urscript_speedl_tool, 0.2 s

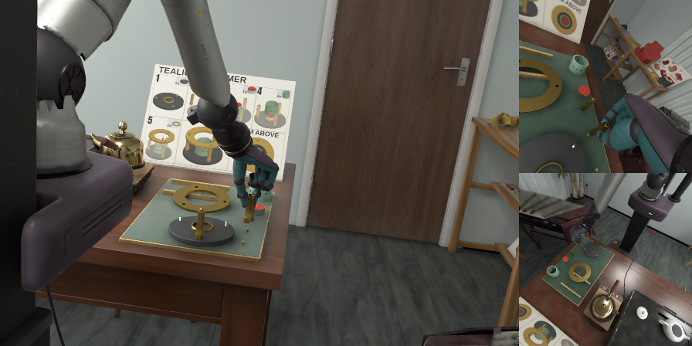R 25 407 1175, 4 100 3, 72 -5 69, 2, tips 15 35 124, 16 60 125, 7 44 63, -10 41 56, -22 42 51. Camera 1271, 3 28 96, 99 -11 0

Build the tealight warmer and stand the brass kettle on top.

speedl(in_tool([0.018, -0.026, -0.030, -0.01, 0.02, -0.54]), a=5)
rq_move(255)
set_thumb([0.000, 0.000, 0.000])
set_index([0.000, 0.000, 0.000])
set_middle([0.000, 0.000, 0.000])
set_ring([-0.002, 0.008, -0.005])
set_little([0.000, 0.000, 0.000])
